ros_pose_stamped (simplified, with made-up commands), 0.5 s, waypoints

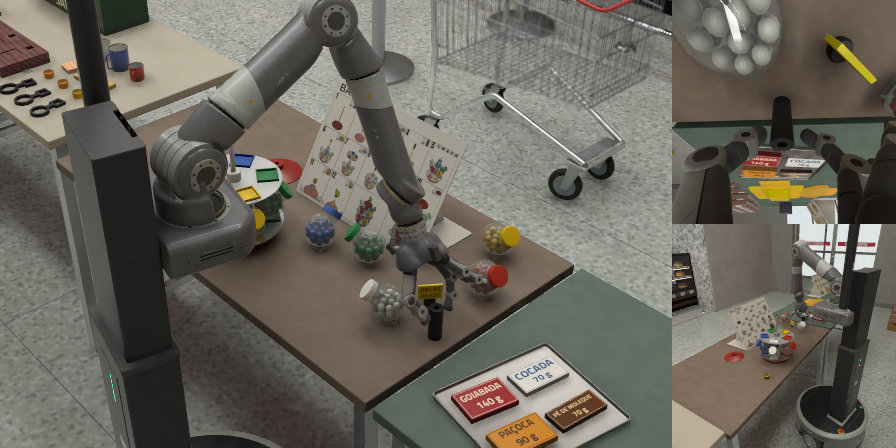R 515 -206 80, 10 -41 -90, 99 16 4, 45, tips 0 -35 176, 30 125 157, 0 33 178, -30 122 160. Base. Camera -460 -1587 1493, 38 72 -58, 88 -47 -1
pose: {position: {x: 0.5153, y: -0.2059, z: 0.0799}, orientation: {x: 0.635, y: 0.741, z: -0.127, w: 0.177}}
gripper: {position: 0.0446}
thumb: {thumb_x: 0.0000, thumb_y: -0.0351, thumb_z: 0.1763}
index: {index_x: 0.0303, index_y: 0.1249, index_z: 0.1567}
middle: {middle_x: 0.0000, middle_y: 0.0327, middle_z: 0.1784}
ring: {ring_x: -0.0303, ring_y: 0.1217, ring_z: 0.1597}
base: {forward: 0.0000, left: 0.0000, turn_left: 0.000}

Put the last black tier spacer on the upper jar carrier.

pose: {position: {x: 0.5152, y: -0.2058, z: 0.0783}, orientation: {x: 0.634, y: 0.742, z: -0.126, w: 0.178}}
gripper: {position: 0.0348}
thumb: {thumb_x: 0.0000, thumb_y: -0.0296, thumb_z: 0.1763}
index: {index_x: 0.0303, index_y: 0.1253, index_z: 0.1570}
middle: {middle_x: 0.0000, middle_y: 0.0272, middle_z: 0.1784}
ring: {ring_x: -0.0303, ring_y: 0.1247, ring_z: 0.1567}
